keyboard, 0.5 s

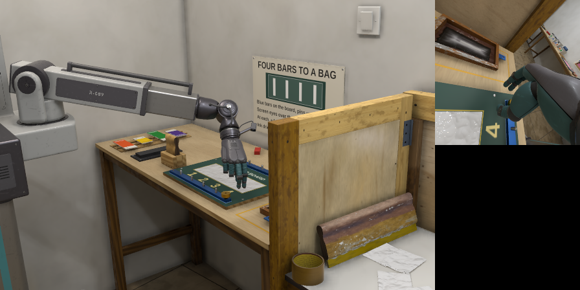R 46 574 1471, 0 100 0, 15 0 -99, 42, tips 15 19 122, 24 76 123, 7 76 123, -9 31 78, -18 32 69. Base. Camera 645, -1 29 96, 100 4 0

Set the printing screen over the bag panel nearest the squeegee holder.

> d97 w45 q26 x1 little 0 -1 1
